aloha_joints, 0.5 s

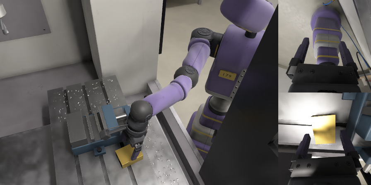R joints 96 -9 78 34 -84 -82 10, 536 -248 519, 21 -16 -97, -58 -82 1, 68. L joints 31 20 -49 119 36 -116 62, 273 51 362, 0 0 -100, 0 -100 0, 68. Torso joints 349. Camera 861 -51 1210, -61 -29 -74, -44 90 0
[0.534, 0.354, -0.861, 2.075, 0.630, -2.033, 1.082, 1.00, 1.672, -0.149, 1.367, 0.588, -1.460, -1.433, 0.183, 0.99, 0.349]

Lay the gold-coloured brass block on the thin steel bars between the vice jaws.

[0.534, 0.354, -0.861, 2.074, 0.630, -2.033, 1.082, 1.00, 1.655, -0.138, 1.370, 0.557, -1.452, -1.417, 0.232, 0.99, 0.349]
